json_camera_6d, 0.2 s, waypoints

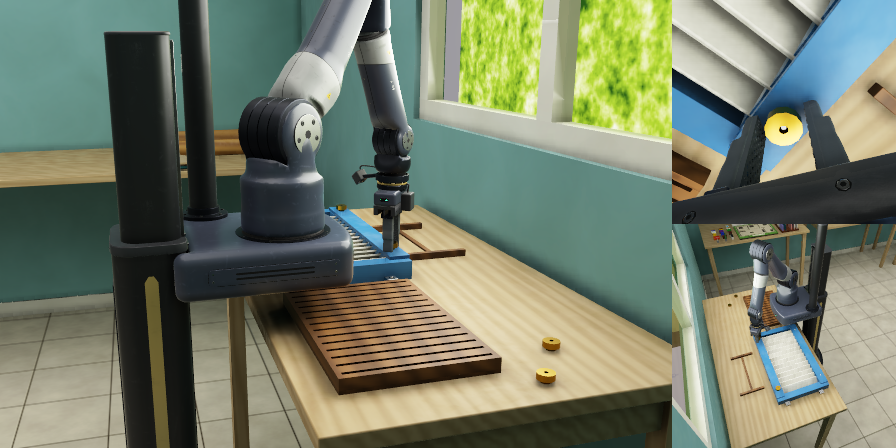R 118 42 1522, 0 97 24, 35 -23 91, 34. Base. Camera 448, 0 -97 -24
{"arm": {"position": [0.118, 0.042, 1.522], "rotation": [-0.936, -0.084, 0.341, 0.352, -0.229, 0.908], "gripper": 0.034}, "base": [0.000, 0.000, 0.000]}

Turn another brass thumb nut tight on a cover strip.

{"arm": {"position": [0.118, 0.041, 1.522], "rotation": [-0.997, -0.015, 0.070, 0.071, -0.242, 0.968], "gripper": 0.017}, "base": [0.000, 0.000, 0.000]}
